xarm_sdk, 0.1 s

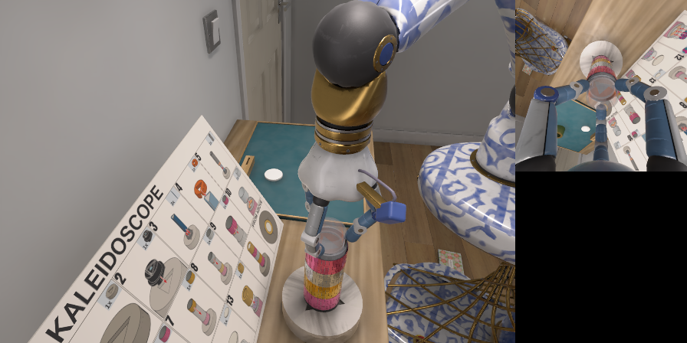R 272 506 1016, 0 0 -100, 88 48 1, 45, tips 0 -28 146, 27 16 146, -27 16 146. Base. Camera 158 806 1364, 49 -63 -61, -81 -58 -5
arm.set_servo_cartesian([271.6, 505.8, 1016.4, 179.7, -0.2, 118.8])
arm.set_gripper_position(271)
arm.move_thumb(0.0, -28.5, 146.2)
arm.move_index(27.1, 16.4, 146.1)
arm.move_middle(-27.4, 16.1, 146.2)
base.move(0.0, 0.0, 0.0)

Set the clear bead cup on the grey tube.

arm.set_servo_cartesian([271.6, 506.0, 1017.0, 179.7, -0.1, 118.8])
arm.set_gripper_position(297)
arm.move_thumb(0.0, -31.6, 146.2)
arm.move_index(29.3, 17.5, 146.1)
arm.move_middle(-29.6, 17.2, 146.2)
base.move(0.0, 0.1, 0.0)
